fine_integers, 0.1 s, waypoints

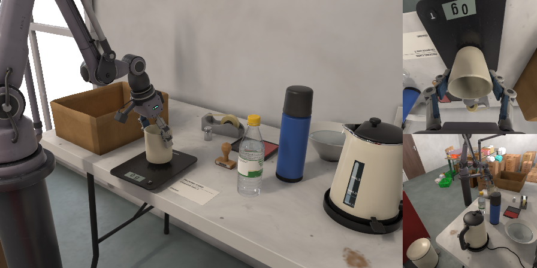R 310 238 95, 23 18 -96, -61 80 0, 77. Camera 314 -720 535, 11 91 -41, 99 -12 1
31047,23837,9450,-9127,27083,1400,7726

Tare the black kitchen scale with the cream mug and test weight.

31265,23906,9150,-9012,27130,1386,6595
